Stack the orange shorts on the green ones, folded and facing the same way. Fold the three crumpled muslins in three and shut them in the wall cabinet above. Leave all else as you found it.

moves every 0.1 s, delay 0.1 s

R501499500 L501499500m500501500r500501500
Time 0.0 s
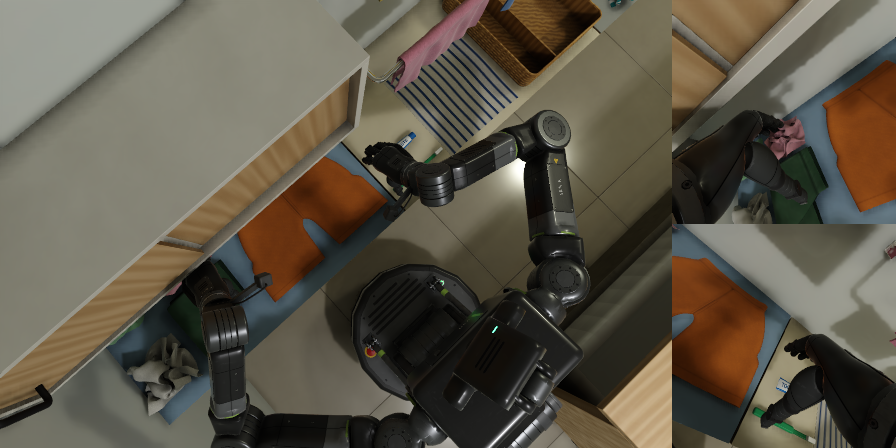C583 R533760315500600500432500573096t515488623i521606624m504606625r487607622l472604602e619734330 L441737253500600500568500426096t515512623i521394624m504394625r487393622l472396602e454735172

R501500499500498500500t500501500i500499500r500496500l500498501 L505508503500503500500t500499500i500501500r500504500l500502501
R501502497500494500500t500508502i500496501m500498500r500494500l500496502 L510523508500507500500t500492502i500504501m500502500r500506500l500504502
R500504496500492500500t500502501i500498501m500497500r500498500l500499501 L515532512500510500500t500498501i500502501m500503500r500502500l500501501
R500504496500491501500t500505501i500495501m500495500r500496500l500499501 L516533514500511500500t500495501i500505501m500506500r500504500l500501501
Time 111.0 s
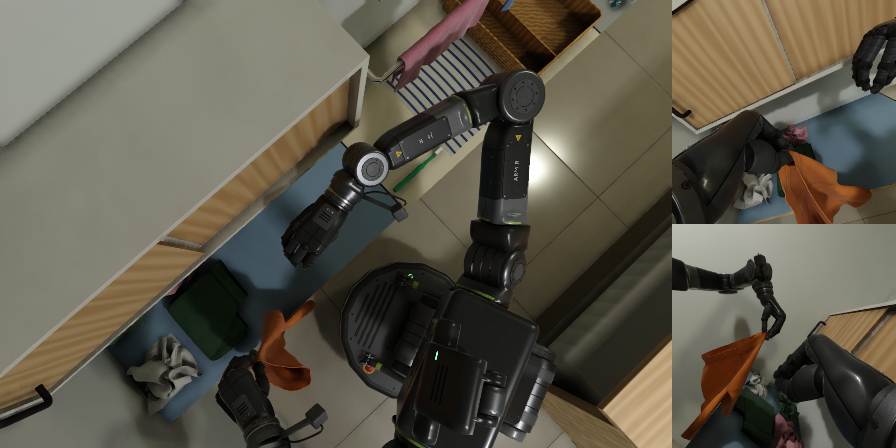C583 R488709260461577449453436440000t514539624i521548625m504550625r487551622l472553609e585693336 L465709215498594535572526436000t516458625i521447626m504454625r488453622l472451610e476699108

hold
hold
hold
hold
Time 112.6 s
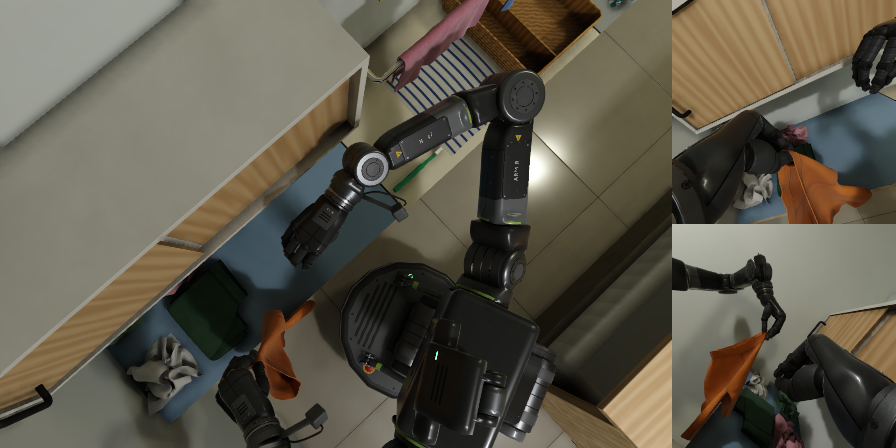C583 R488709260461577449453436440000t514540624i522550626m504550625r487551622l472553609e585693336 L465709215498594535572526436000t516458625i521447626m504454625r488453622l472451610e476699108

hold
hold
hold
hold
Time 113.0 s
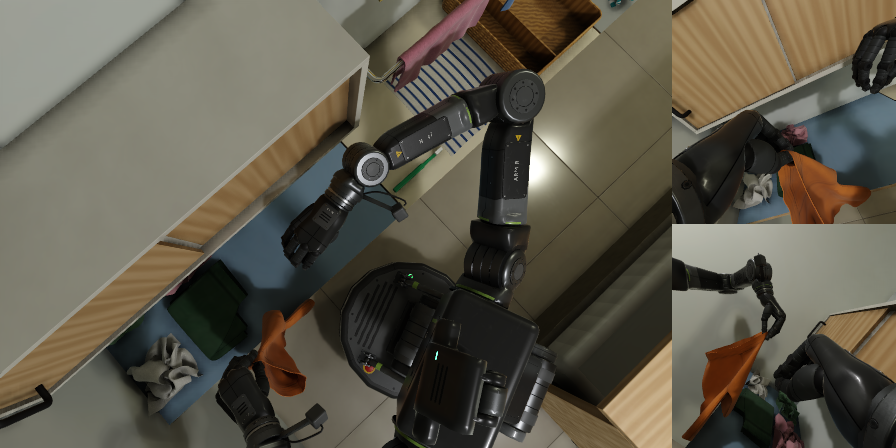C583 R488709260461577449453436440000t514540624i521548625m504550625r487551622l472553609e585693336 L465709215498594535572526436000t516458625i521447626m504454625r488453622l472451610e476699108

hold
hold
Rt501504499
hold
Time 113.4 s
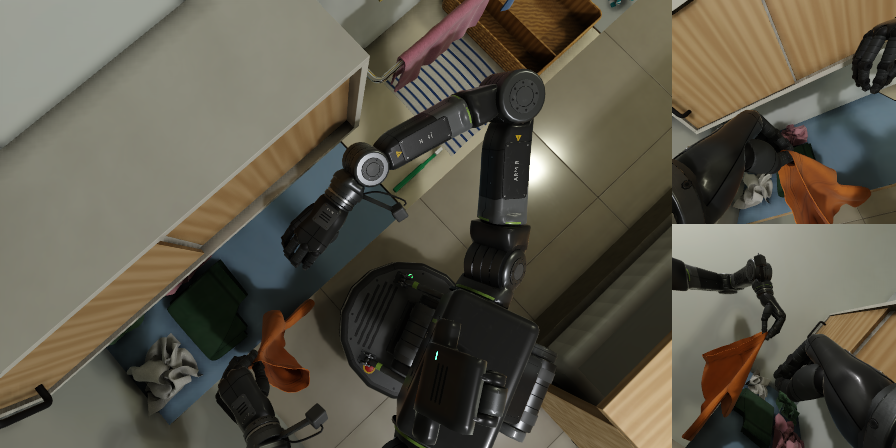C583 R488709260461577449453436440000t514540624i521548625m504550625r487551622l472553609e585693336 L465709215498594535572526436000t516458625i521447626m504454625r488453622l472451610e476699108

hold
hold
hold
hold
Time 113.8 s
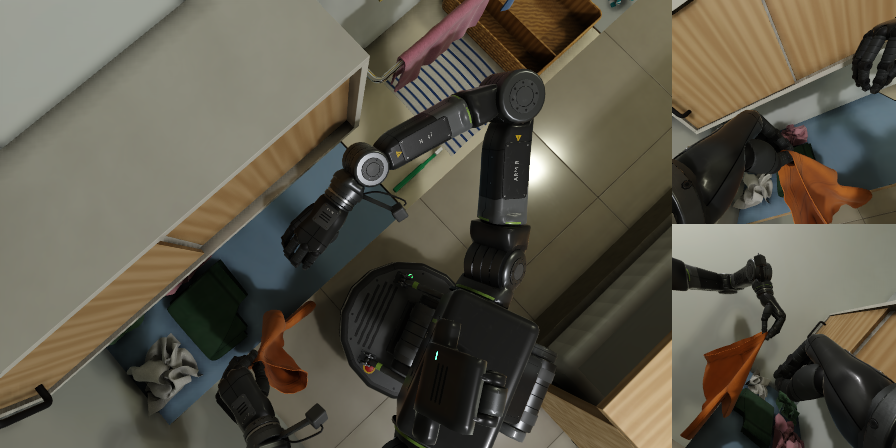C583 R488709260461577449453436440000t514539624i521548625m504550625r487551622l472553609e585693336 L465709215498594535572526436000t516458625i521447626m504454625r488453622l472451610e476699108

hold
hold
hold
hold
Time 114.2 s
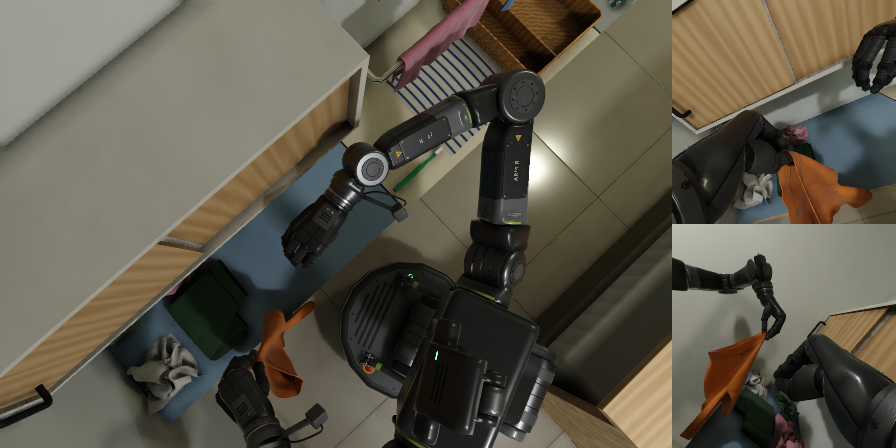C583 R488709260461577449453436440000t514539624i521548625m504550625r487551622l472553609e585693336 L465709215498594535572526436000t516458625i521447626m504454625r488453622l472451610e476699108

Rt500503498
hold
hold
Ri501502500
Rt501504499
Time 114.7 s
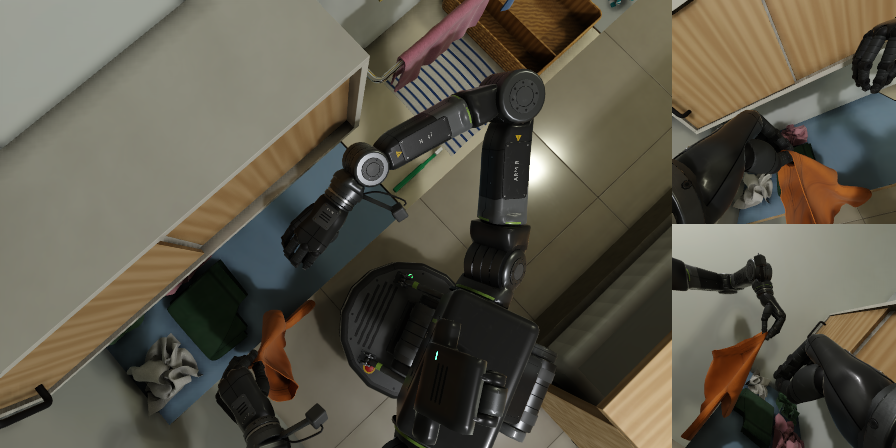C583 R488709260461577449453436440000t513539623i521548625m504550625r487551622l472553609e585693336 L465709215498594535572526436000t516458625i521447626m504454625r488453622l472451610e476699108

hold
hold
hold
hold
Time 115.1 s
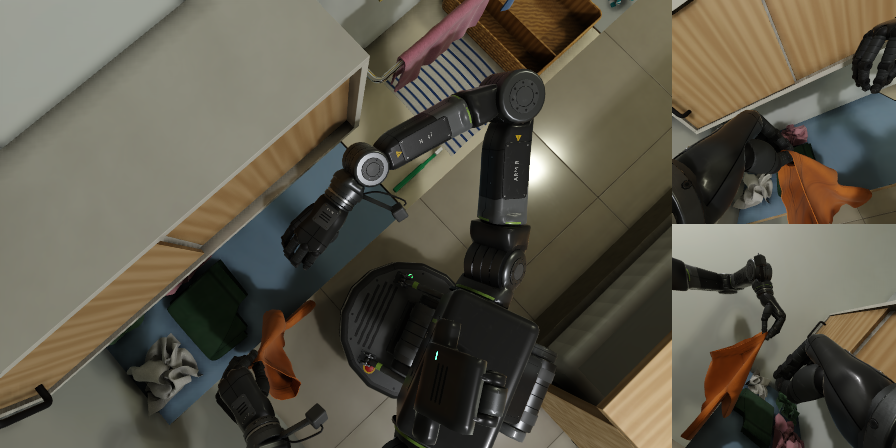C583 R488709260461577449453436440000t513539623i522548625m504550625r487551622l472553609e585693336 L465709215498594535572526436000t516458625i521447626m504454625r488453622l472451610e476699108

hold
hold
hold
hold
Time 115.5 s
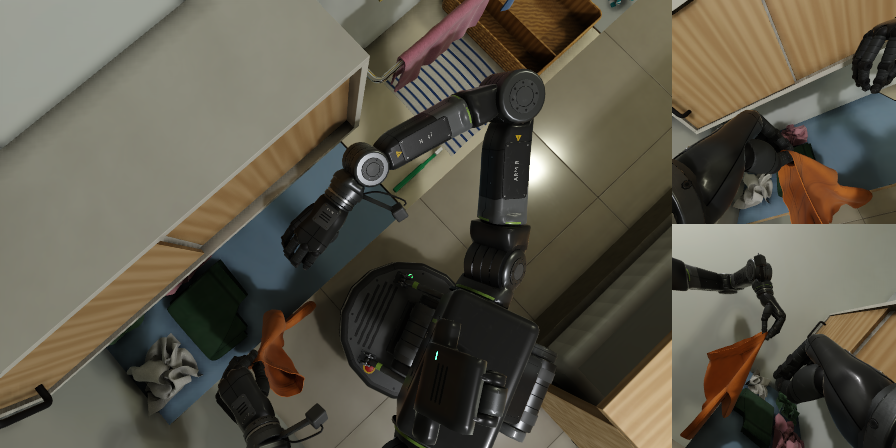C583 R488709260461577449453436440000t513539623i522548625m504550625r487551622l472553609e585693336 L465709215498594535572526436000t516458625i521447626m504454625r488453622l472451610e476699108

hold
Ri500502500
hold
hold
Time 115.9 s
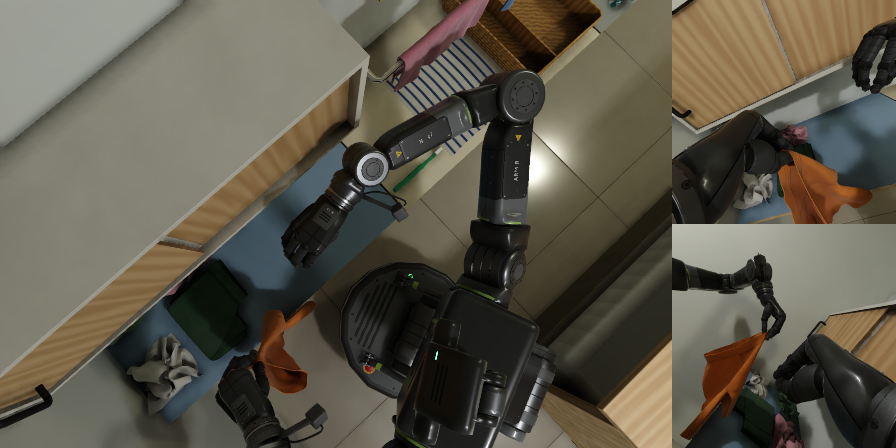C583 R488709260461577449453436440000t513539623i522548625m504550625r487551622l472553609e585693336 L465709215498594535572526436000t516458625i521447626m504454625r488453622l472451610e476699108

hold
hold
hold
hold
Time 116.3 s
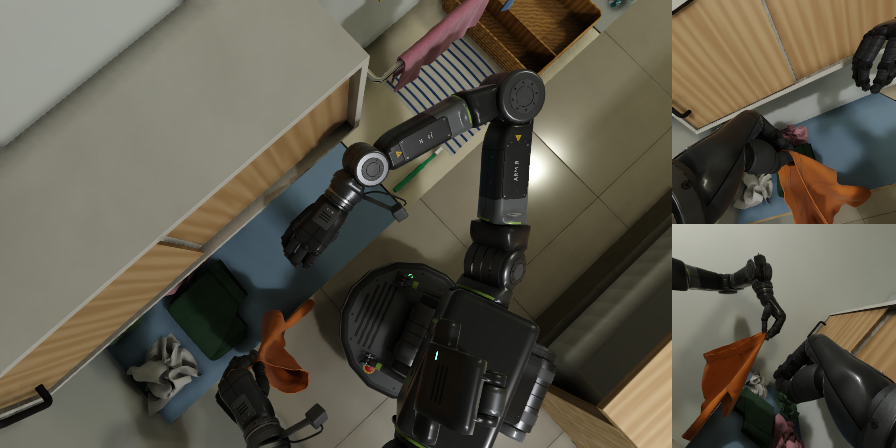C583 R488709260461577449453436440000t513539623i522548625m504550625r487551622l472553609e585693336 L465709215498594535572526436000t516458625i521447626m504454625r488453622l472451610e476699108

hold
hold
hold
hold
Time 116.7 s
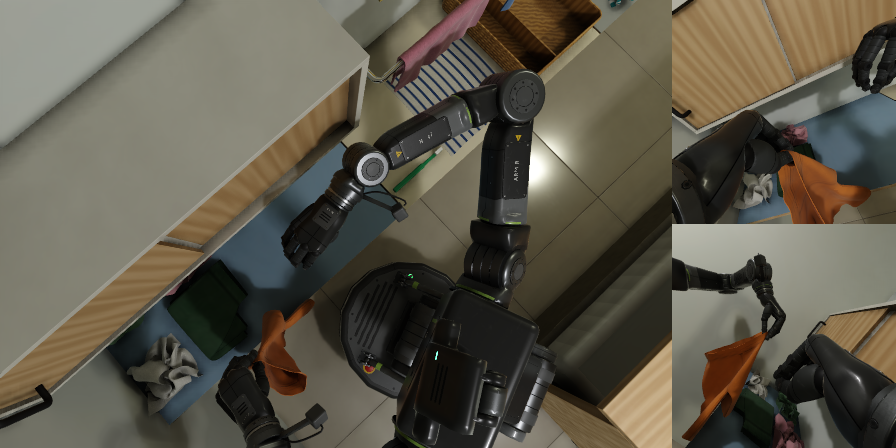C583 R488709260461577449453436440000t513539623i522548625m504550625r487551622l472553609e585693336 L465709215498594535572526436000t516458625i521447626m504454625r488453622l472451610e476699108

hold
hold
hold
hold
